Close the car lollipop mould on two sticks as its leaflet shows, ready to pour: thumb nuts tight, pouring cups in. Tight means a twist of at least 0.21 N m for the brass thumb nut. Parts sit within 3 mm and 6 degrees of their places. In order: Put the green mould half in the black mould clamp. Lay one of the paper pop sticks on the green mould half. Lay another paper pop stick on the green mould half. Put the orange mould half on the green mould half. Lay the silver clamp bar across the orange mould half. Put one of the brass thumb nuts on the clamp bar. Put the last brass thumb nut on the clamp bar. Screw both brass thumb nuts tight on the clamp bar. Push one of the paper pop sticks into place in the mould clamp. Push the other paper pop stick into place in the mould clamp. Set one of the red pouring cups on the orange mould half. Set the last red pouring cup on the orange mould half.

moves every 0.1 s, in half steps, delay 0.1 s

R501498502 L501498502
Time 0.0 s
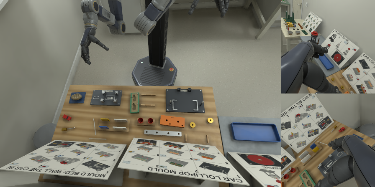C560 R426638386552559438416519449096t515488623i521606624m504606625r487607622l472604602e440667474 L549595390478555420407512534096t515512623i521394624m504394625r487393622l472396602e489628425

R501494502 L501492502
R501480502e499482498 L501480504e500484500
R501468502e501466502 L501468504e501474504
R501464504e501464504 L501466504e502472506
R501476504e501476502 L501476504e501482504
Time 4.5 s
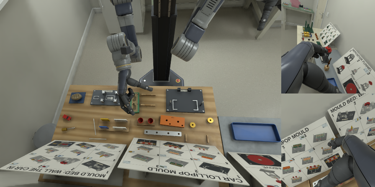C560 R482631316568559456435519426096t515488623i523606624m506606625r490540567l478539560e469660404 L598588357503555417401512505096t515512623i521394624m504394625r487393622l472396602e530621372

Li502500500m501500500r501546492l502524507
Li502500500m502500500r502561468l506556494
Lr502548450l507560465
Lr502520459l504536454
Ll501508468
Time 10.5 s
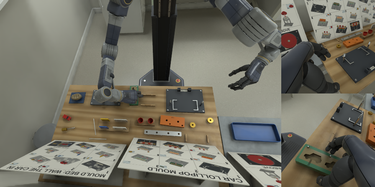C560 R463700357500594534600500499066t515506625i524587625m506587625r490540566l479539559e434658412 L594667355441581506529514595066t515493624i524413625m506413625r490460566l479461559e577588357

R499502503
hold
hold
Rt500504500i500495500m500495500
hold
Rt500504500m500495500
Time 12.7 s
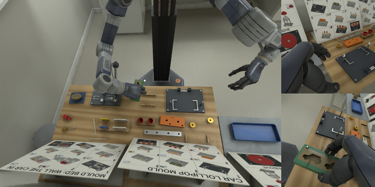C560 R477680353511594533594500467048t515514625i524577625m506577625r490540558l479540552e429656413 L593667355441581506529514595066t515493624i524413625m506413625r490460566l479461559e577588357

R601498480500566500500
R601500480500566500500
R599500480498566501500r499501499l500501499
R599500480498568501500
R599500480498568501500
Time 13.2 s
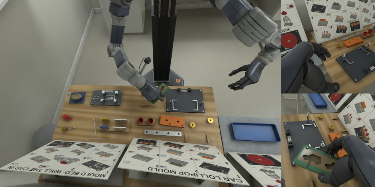C560 R503680347526594522562501422048t514514624i524577625m506577625r490542556l478541551e440663419 L594667355441581506529514595066t515493624i524413625m506413625r490460566l479461559e577588357

R599500480498566501500t504537490r500502499
R601500480498566501500
R597506481497564499500
R589520483497558499500
R565538487498544501500
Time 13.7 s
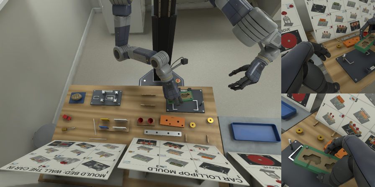C560 R532682340534594501501501400048t515514624i524577625m506577625r490543556l478542551e455663410 L594667355441581506529514595066t515493624i524413625m506413625r490460566l479461559e577588357

R530556494498522501500
R504558501
R495544504
R494524502
hold
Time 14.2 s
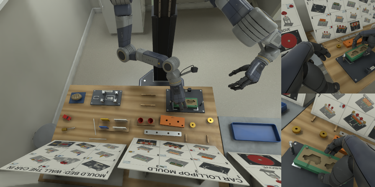C560 R536694339534594497491500400048t515514624i524577625m506577625r490543556l478542551e458664412 L594667355441581506529514595066t515493624i524413625m506413625r490460566l479461559e577588357

hold
hold
hold
R498502501499500498500
R499506498499500496500
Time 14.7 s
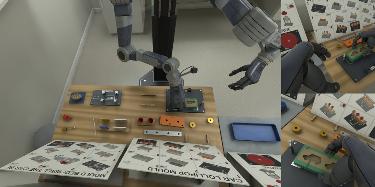C560 R536695339534594497491500400048t515514624i524577625m506577625r490543556l478542551e458664412 L594667355441581506529514595066t515493624i524413625m506413625r490460566l479461559e577588357

R501506497499500496500
R500506500501498496500
R500504500
R498502501499500498500
R499502503
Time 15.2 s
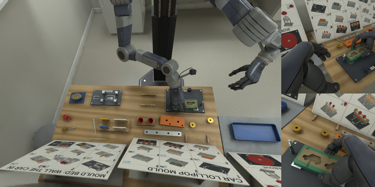C560 R537697338537593498492500400048t515514624i524577625m506577625r490543556l478542551e457664413 L594667355441581506529514595066t515493624i524413625m506413625r490460566l479461559e577588357

R499506503
R499508503
R499506503
R499502503
R499500503
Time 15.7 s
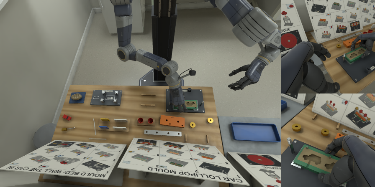C560 R537699338537593497492500400048t515514624i524577625m506577625r490543556l478542551e457665414 L594667355441581506529514595066t515493624i524413625m506413625r490460566l479461559e577588357

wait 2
Rt502520497i499490499m500491498
Rt499500500i500499500m500499500
Rt500499500i500501500m500501500
Rt500498500i500503500m500503500
Rt500497500i500504500m500504500
Rt500493500i500508500m500508500r500499502l500499501
Rm500508500r500496504l501497503
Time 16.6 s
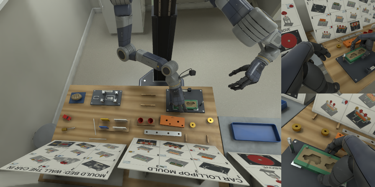C560 R537699339537593497492500400056t515510625i524581626m506581625r490543556l478542551e457665414 L594667355441581506529514595066t515493624i524413625m506413625r490460566l479461559e577588357

Rt500497500i500503500m500507500r500499505l500499504
Rt500501500m500505500r500499503l500499503
Rr500501504l500501504
Rm500499500r500500504l501499504
Rm500497500l501499504
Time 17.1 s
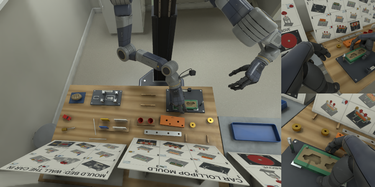C560 R537699339537593497492500400067t515506625i524586626m506590625r490541561l478540556e457665414 L594667355441581506529514595066t515493624i524413625m506413625r490460566l479461559e577588357

R498490501m500496500r500500502
R498474501m500498500
R499454503r500499501
R499438503r500499501e497488472
R499438503
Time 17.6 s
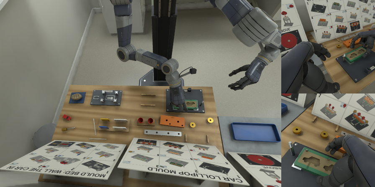C560 R537692339537593497492500400064t515507625i524586626m506587625r490541565l479539559e457663411 L594667355441581506529514595066t515493624i524413625m506413625r490460566l479461559e577588357

R496450501
R499470503
R499486503
hold
hold
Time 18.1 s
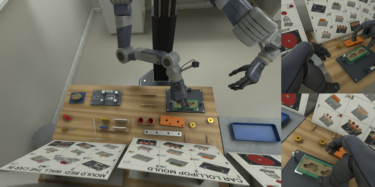C560 R537682339537593497492500400064t515507625i524586626m506587625r490540566l479539559e457662408 L594667355441581506529514595066t515493624i524413625m506413625r490460566l479461559e577588357

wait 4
R497500503
hold
hold
hold
R489490499501502502500t500507500i500493500m500492500
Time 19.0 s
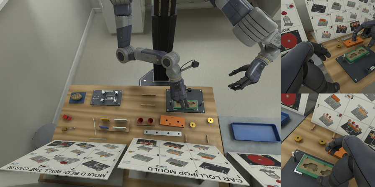C560 R537683339537593497492500400064t515507625i524586626m506587625r490540566l479539559e457662408 L594667355441581506529514595066t515493624i524413625m506413625r490460566l479461559e577588357

R474482498501506502500t500511500i500489500m500488500
R444484495503514503500t500511500i500489500m500488500
R413494493504522505500t500510500i500488500m500488500
R395498488504528507500t500510500i500487500m500488500
R389498488507530508500t500510500i500488500m500488500
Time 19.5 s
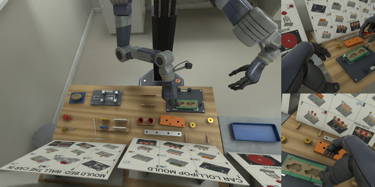C560 R519680336533594494476503403031t515522625i524568626m506568626r490540566l479539559e455664413 L594667355441581506529514595066t515493624i524413625m506413625r490460566l479461559e577588357

R386498487507530508500t500511500i500493500m500494500e483504518
R386500487507530508500t500503499i499497499m500498499e482504514
R386500487507530508500t501513496i499492497m500493497r500500498l500501499e485502511
R386500487507530508500t500502499i500498499m500499499r500500501l500501500
R386498487507530508500t501510498i499495499m500496499r500500499l500500499
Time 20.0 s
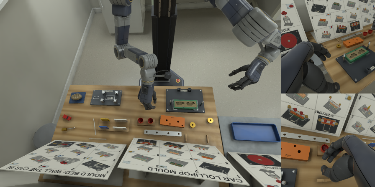C560 R491680332525597493452506413008t515535623i523557624m506559624r490540565l479539559e451665418 L594667355441581506529514595066t515493624i524413625m506413625r490460566l479461559e577589357

R386498487507530508500t502515495i499493498m499494497r500500497l501500497
R386498487505530509500t502519493i498491497m499491496r500500497
R386500487505530509500t499492503i501506502m500504502r500500502l500500502
R386500487507530508500m501507504r500500502l500500502
R386498487507530508500t499489504r500500502e472486478
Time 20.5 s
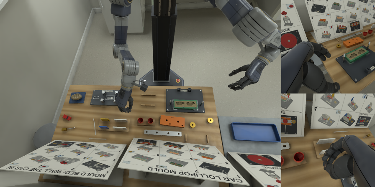C560 R459680328516598493429506430000t516541622i523557624m506556623r490540564l479539558e448665418 L594667355441581506529514595066t515493624i524413625m506413625r490460566l479461559e577588357

R388498486507530508500r500500501l500500501e468484475
R388498486505530509500e470482474
R388498486505530509500
R386498487507530508500
R386498487507530508500
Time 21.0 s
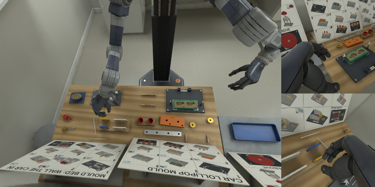C560 R424680323506600497410504457012t515533625i524560625m506560625r490540566l478539560e439659410 L594667355441581506529514595066t515493624i524413625m506413625r490460566l479461559e577588357

R391502488505528509500
R412520489504522507500
R439538493502516506500
R468542498501510504500
R492536501
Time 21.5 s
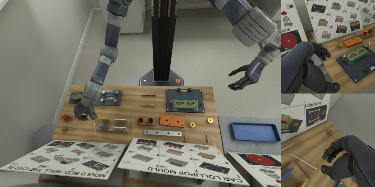C560 R403686321501600500403501474012t515533625i524560625m506560625r490540566l478539560e435654405 L593667355441581506529514595066t515493624i524413625m506413625r490460566l479461559e577588357

R503522501
L501500502
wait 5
R501498502
hold
R501498502
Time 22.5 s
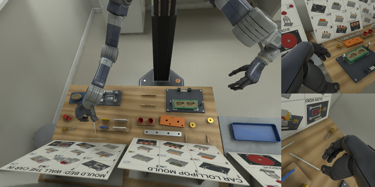C560 R403690321500600500403500475012t515533625i524560625m506560625r490540566l478539560e435655405 L594667355441581506529514595066t515493624i524413625m506413625r490460566l479461559e577589357

hold
R501498502
R501504502498500501500
R501516502499500503500
R501530502499498503500
R503540501499498503500e500504506
R501540502499500503500
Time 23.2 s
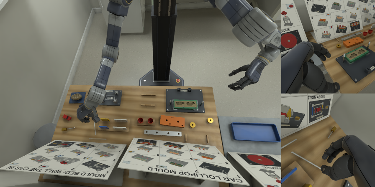C560 R403695320499600499403499474012t515533625i524560625m506560625r490540566l478539560e436656406 L594667355441581506529514595066t515493624i524413625m506413625r490460566l479461559e577589357

R501534502
R501526502
R501518502
R501510502
hold
